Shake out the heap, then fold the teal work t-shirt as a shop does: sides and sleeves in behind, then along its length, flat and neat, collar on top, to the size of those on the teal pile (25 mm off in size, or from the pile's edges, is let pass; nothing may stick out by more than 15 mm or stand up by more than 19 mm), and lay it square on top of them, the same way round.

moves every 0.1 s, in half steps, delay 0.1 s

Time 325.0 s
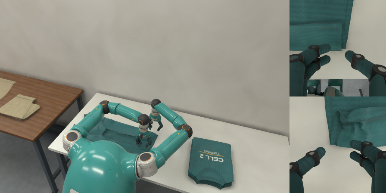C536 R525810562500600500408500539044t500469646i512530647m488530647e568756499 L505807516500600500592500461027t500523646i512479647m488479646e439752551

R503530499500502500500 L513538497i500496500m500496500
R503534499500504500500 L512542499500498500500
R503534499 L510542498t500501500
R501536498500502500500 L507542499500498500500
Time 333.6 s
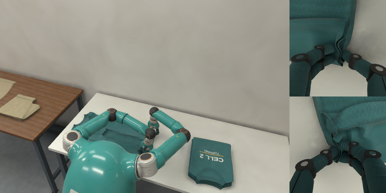C536 R523829562500600500409500541000t500493646i512509647m488510647e567766501 L506829513484598507592518464011t500516645i512489647m488487646e450762543

L494508503500500504500t500496501i500506500m500505500
Lt500496501i500506500m500505500
L496508503501500503500t500495500i500507499m500506500
L496510503t500500499i500505499m500507499
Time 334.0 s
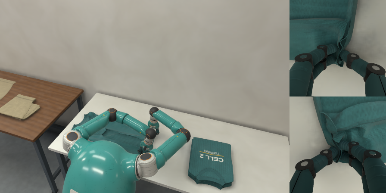C536 R523829562500600500409500541000t500493646i512509647m488510647e567766501 L506829513482598507591519464005t500513646i512492648m488490647e450762543

Li500503499m500508499
Lt500497499i500504498m500504498
Lt500491498i500507497m500507497
Lt500485495i500511495m500511495
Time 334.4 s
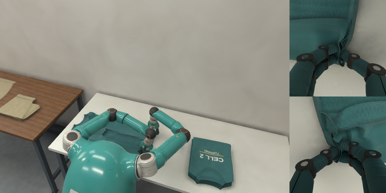C536 R523829562500600500409500541000t500493646i512509647m488510647e567766501 L505829513481598507591520464003t500514646i512494647m488492648e451762543

R497498501 L496502503500500500500t500483492i500514493m500514493
R494490503 L491492504497500496500i500513494
R487476507e491482509 L485476508497500492500
R480464508e487476511 L477460510497500489500t500485493
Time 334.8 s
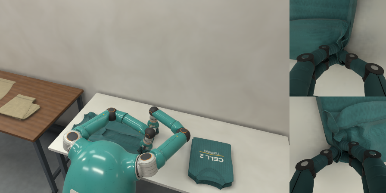C536 R522827563500600500409500541000t500493646i512508647m488510647e566765501 L504827514483598506591518464000t500510645i512495647m488495646e449762544

R475458510 L471454512497500489500
R471460512501500503500 L468456515497500494500
R468460515 L467458517497502496500
R466460514 L465460516497502496500
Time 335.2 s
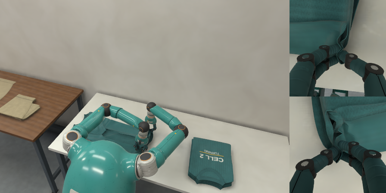C536 R516818565499600501409499541000t500493646i512508647m488510647e563761504 L498818517490599504592511463000t500510645i512496647m488496646e440757550

R463460515502500501500 L461462514498500495500
R463462515501500503500 L460462516498500495500
R462462517501500503500t500517491 L460464517497502496500
R462462517501500503500 L460464517497502496500
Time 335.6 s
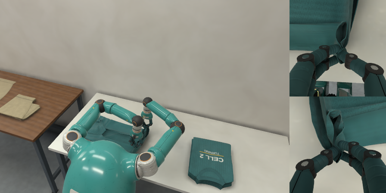C536 R508810568498600501409497541000t500493646i512508647m488510647e558757508 L490809520494600503592507463000t500510645i512496647m488496646e430753555

R463462515 L460462516497500496500
R466462514 L463462515497500496500
R465460516 L462462517
R465462516501500503500 L460462516498502499500
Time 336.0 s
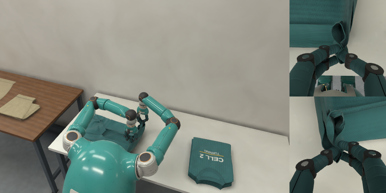C536 R500801572497600501409497541000t500494646i512508647m488510647e551753513 L482801524497600501592503462000t500510645i512496647m488496646e419749558

R463462515e466474514 L462462517
R463462515 L462464517499502497500
R463462515 L460464516
R462462517502500501500 L460464516499500497500
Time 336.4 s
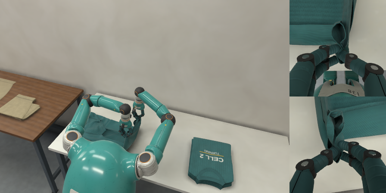C536 R492793575496600502409496541000t500494646i512508647m488510647e543748516 L473793527499600501592501461000t500510645i512496647m488496646e409745559

R468466515 L466468514498500499500
R477476510 L474476511
R487486507 L486486506500500500500
hold
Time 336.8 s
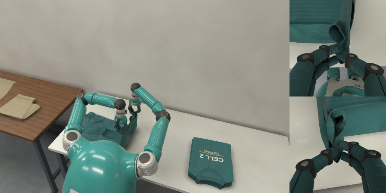C536 R486787578496600502409495541000t500494646i512508647m488510647e535744518 L467787530500600500592500461000t500510645i512496647m488496646e400743559

R500498500
hold
hold
E499500
E484500
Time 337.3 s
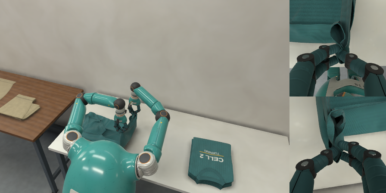C536 R486786578496600503409495541000t500494646i512508647m488510647e534744519 L466786530500600500592500461000t500510645i512496647m488496646e399742559

E455500
E423500
E402500
E400500
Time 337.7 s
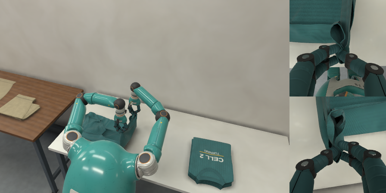C536 R486786578496600503409495541000t500494646i512508647m488510647e534744519 L466786530500600500592500461000t500510645i512496647m488496646e399742559

E419500
E450500
hold
hold
